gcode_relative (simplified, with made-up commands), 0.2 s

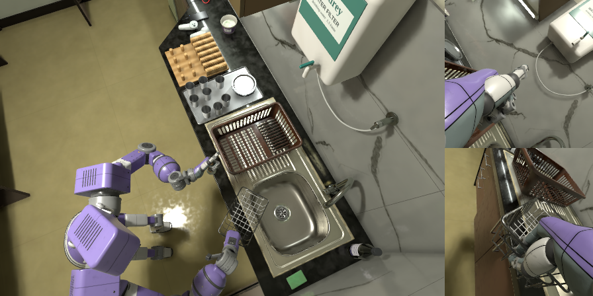R 551 -84 938, 2 -9 -100, 34 94 -8, 0, tips 18 48 122, 25 53 126, 5 42 120, -10 44 55. L 554 217 1139, 93 -36 5, -36 -93 -5, 0, tips 65 -95 80, 23 -40 59, 5 -38 56, -12 -36 48. Base. Camera 539 -118 2293, 1 35 -94, 100 -9 -2

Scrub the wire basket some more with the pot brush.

T1 G91 G1 X2.9 Y9.3 Z24.5 A5.9 B-2.3 C0.3 S0.0
T1 M100 (index) 1.1 2.5 2.2
T1 M100 (middle) 0.2 -2.2 -1.5
